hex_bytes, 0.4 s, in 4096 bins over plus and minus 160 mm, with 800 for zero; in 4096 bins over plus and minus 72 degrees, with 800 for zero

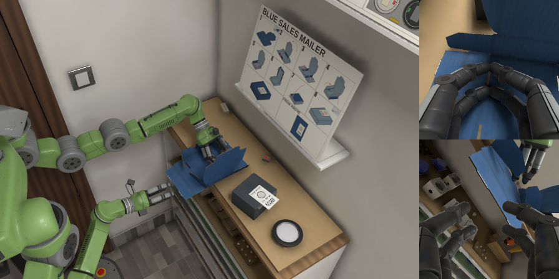R -167 1205 865, 83 20 53, 41 -85 -32, 42, tips 19 -32 147, 18 26 147, -18 26 147, -18 -27 147. L 45 1148 969, 48 68 -55, -76 1 -65, 0, tips 18 7 146, 18 -6 146, -18 -6 144, -18 7 144. Base. Camera 2050, 0 73 69, 100 0 0

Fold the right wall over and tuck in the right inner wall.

7A173B8E67C581A595C5080082B7F48007C57EF8007C57EF80084F7F0800800800800800800FFF800800800800800800800800800800800800800800800
